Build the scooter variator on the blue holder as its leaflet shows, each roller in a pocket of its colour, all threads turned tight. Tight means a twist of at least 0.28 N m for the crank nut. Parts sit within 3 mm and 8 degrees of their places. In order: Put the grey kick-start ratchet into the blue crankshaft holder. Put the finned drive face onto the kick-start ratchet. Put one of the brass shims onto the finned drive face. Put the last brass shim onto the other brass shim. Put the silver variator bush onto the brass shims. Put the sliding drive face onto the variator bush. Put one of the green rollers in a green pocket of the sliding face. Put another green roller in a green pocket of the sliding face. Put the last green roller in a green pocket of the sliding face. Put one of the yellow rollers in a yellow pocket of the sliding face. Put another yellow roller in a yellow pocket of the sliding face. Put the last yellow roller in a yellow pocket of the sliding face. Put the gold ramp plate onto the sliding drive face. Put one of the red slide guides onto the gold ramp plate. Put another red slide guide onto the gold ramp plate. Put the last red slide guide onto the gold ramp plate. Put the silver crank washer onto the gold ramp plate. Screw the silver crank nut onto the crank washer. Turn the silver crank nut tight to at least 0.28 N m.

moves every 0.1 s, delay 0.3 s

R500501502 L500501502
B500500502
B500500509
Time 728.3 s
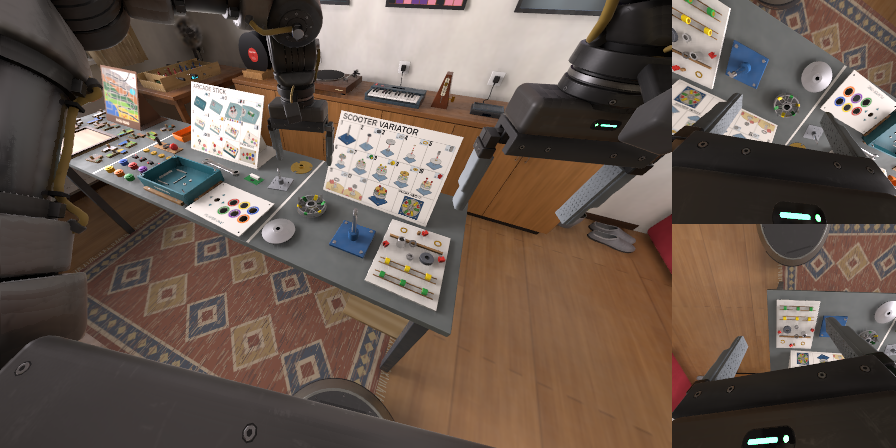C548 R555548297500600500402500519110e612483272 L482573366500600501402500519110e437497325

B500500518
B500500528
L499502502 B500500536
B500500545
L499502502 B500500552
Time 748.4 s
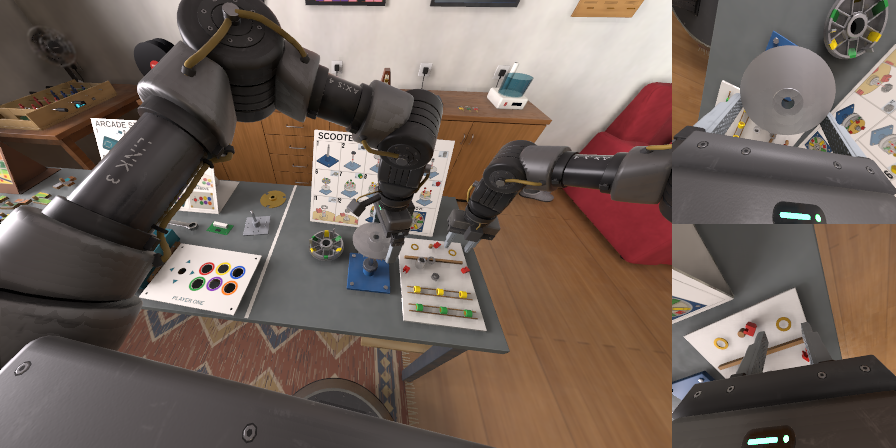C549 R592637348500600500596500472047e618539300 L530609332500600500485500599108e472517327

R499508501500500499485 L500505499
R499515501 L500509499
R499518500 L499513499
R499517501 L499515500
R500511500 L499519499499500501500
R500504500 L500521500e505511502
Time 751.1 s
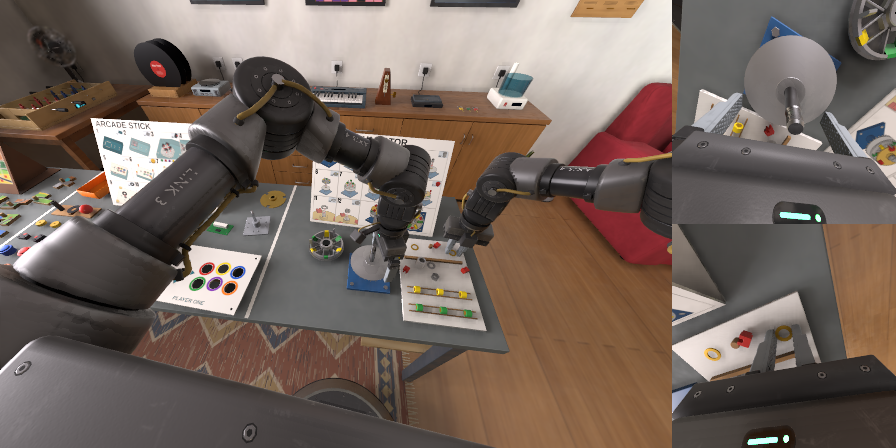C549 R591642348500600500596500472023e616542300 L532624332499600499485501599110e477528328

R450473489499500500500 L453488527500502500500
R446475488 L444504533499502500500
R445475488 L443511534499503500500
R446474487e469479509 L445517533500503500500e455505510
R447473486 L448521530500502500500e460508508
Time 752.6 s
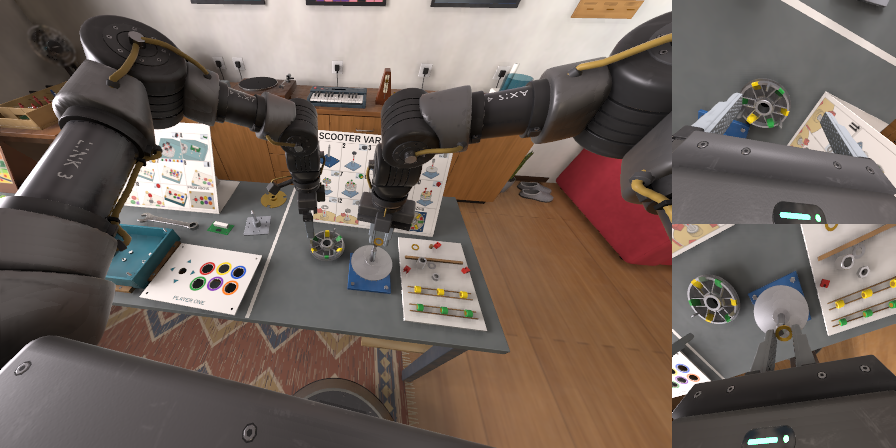C549 R526609331500600500596500472023e578519309 L482623361500600499493501600110e435523336

hold
hold
hold
hold
R499506500 L500501500500500500460
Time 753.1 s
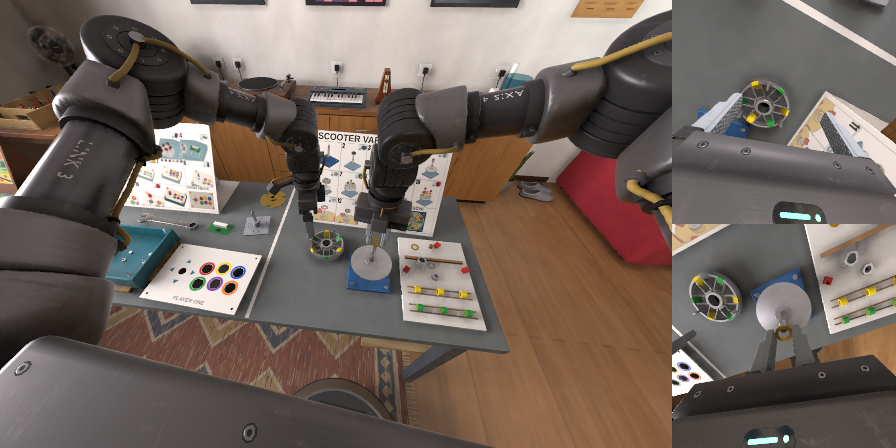C549 R525609331500600500596500472023e578519309 L482623361500600499493501600110e435523335

R499510500 L500501500500500500460
R499514500 L500501500500500500460
R500516500 L500501500500500500460
R500519500 L500501500500500500460
R500523500 L500501500500500500466
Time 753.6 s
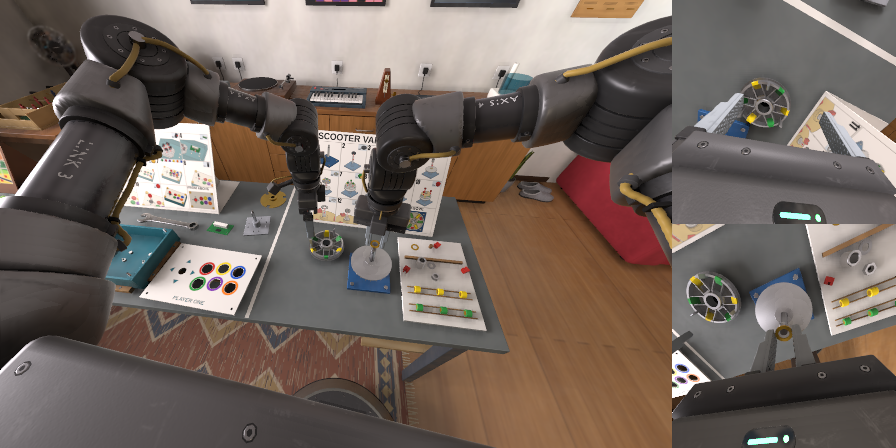C549 R525613331500600500596500472023e578521310 L482623361500600499493501600085e435523335

R500527500
R500530500
R500524500
R500516500
R500508500
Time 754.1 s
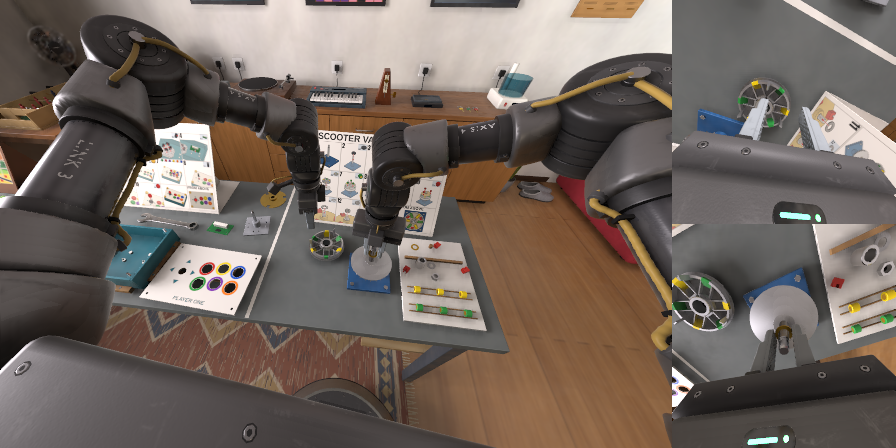C549 R525624331500600500596500472023e577530312 L482623361500600499493501600044e435523335

hold
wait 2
R500502499500500500510
R500502499500500500509
hold
hold
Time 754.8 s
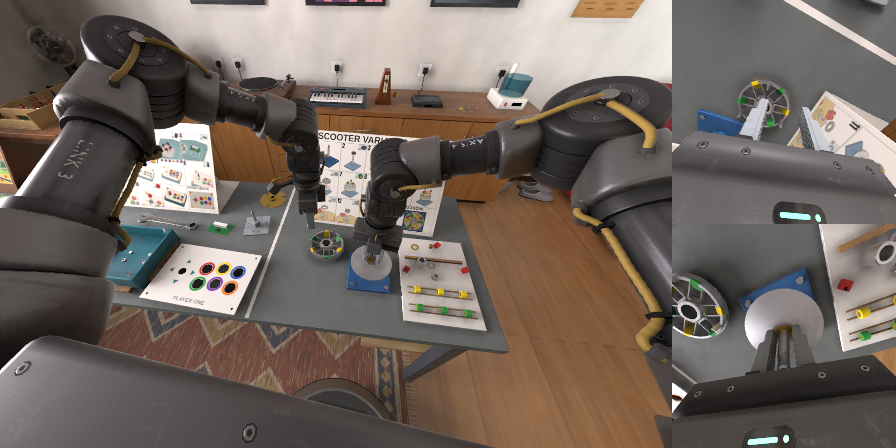C549 R525628331500600500596500472023e577533313 L482623361500600499493501600044e435523335

R500498500
R500492500
R500479501e501480495
R500464500
R505456503
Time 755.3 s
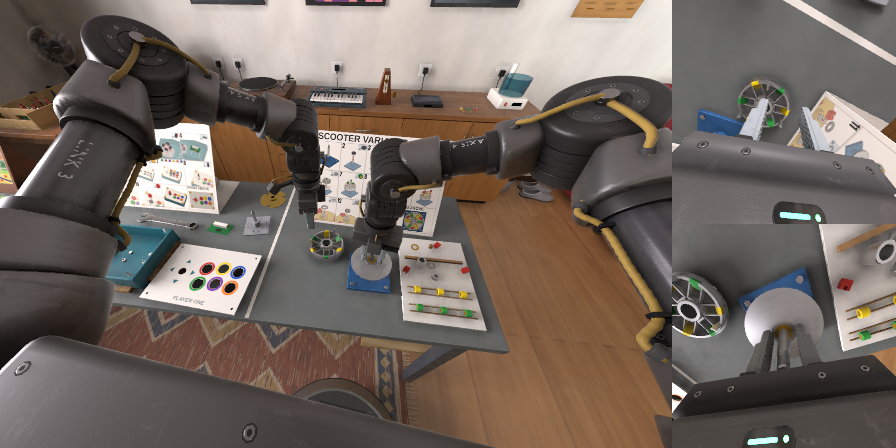C549 R525628331500600500596500472032e577532313 L482623361500600499493501600044e435523335

R515457508
R526475515 L500501500
R536504520
R541527523
R541538524
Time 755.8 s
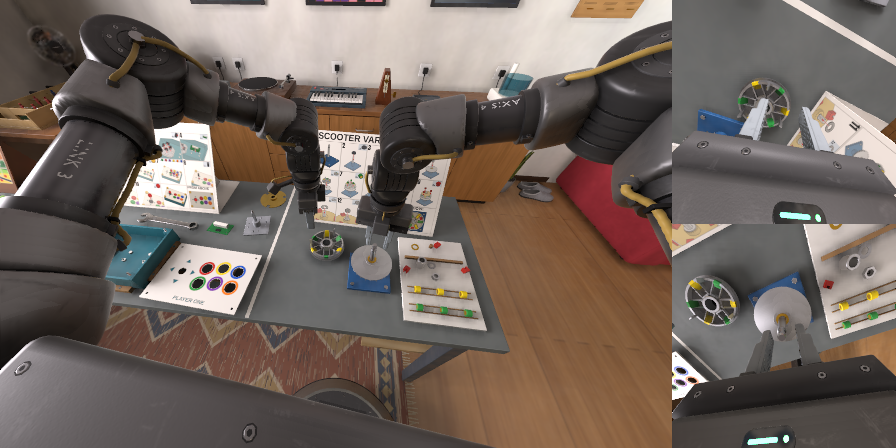C549 R529608334500600500596500472032e583518308 L483622361500600499493501600044e435523336

R538541522
R537541521e513523503
R536540520
R533537519
R527531515
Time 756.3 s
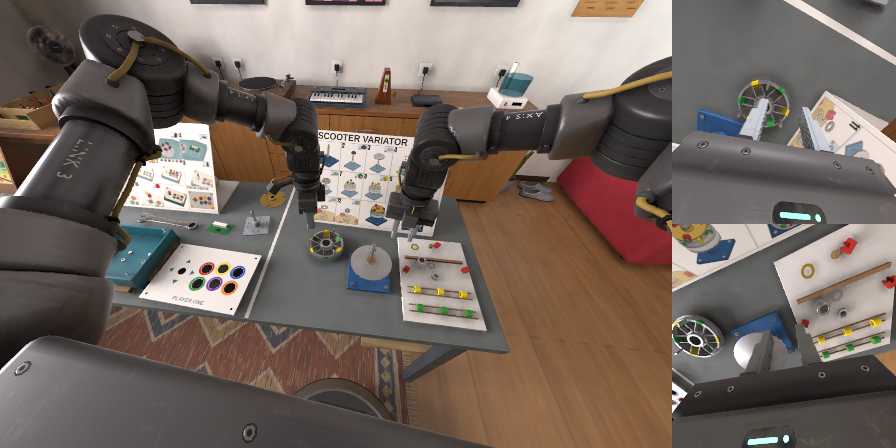C549 R549623345500600499596500472032e593530309 L482622361500600499493501600044e435523335

R518521511
R509511506
R503504502
hold
R500501500500499500500
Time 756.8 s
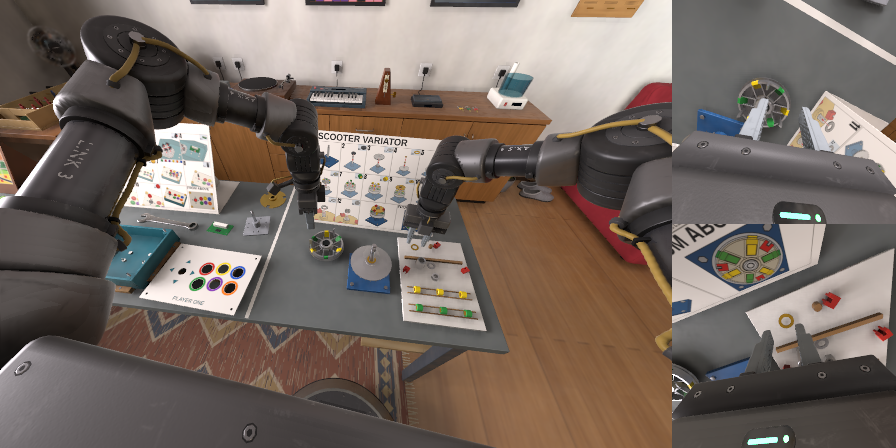C549 R563639353500600499596500472032e596539310 L482623361500600499493501600044e434523335

hold
hold
hold
R500507500
R500513500500501500500
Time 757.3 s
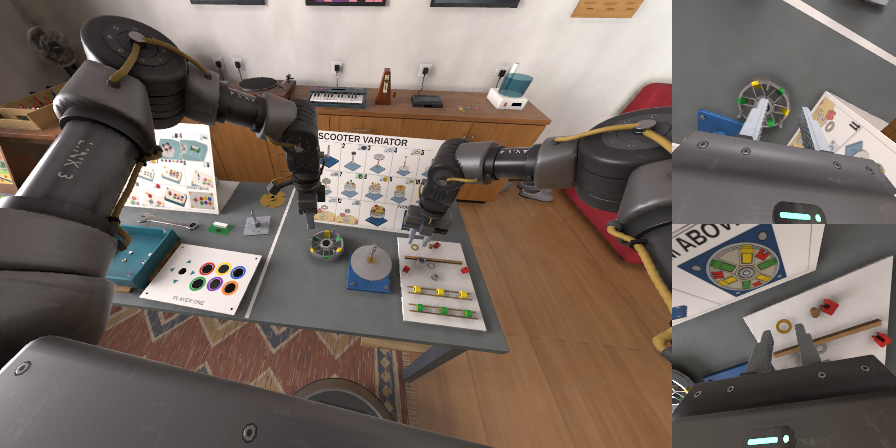C549 R564639353500600500596500473032e596540310 L482623361500600499493501600044e435523335

R500516500
R500514500
R500508500
hold
hold
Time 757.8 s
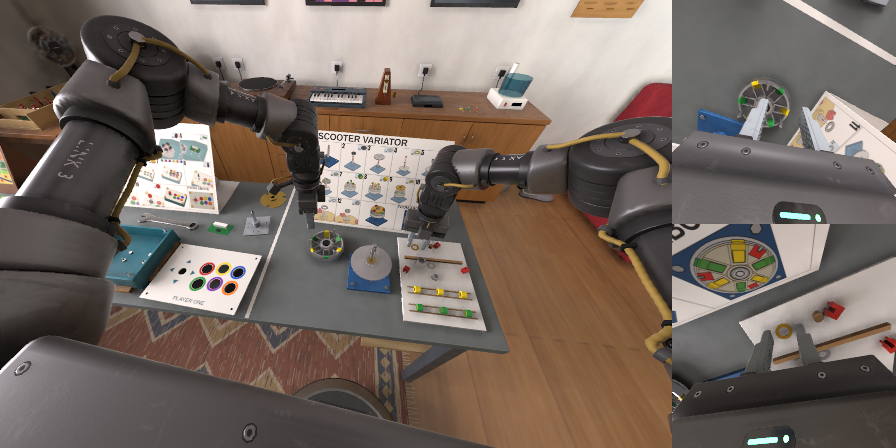C549 R564644353500600500596500472032e595543311 L482623361500600499493501600044e435523335

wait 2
R500502500
R500504500
hold
R500501500
hold
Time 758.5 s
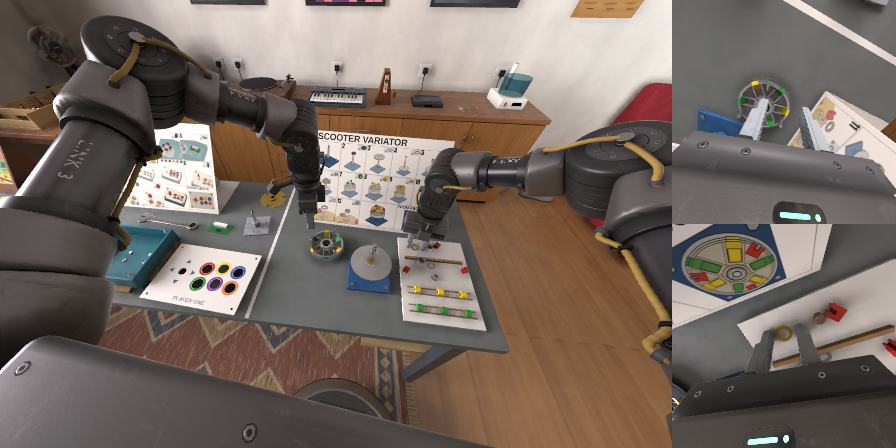C549 R564645353500600500596500472032e595544311 L482623361500600499493501600044e435523336

hold
hold
hold
hold
hold
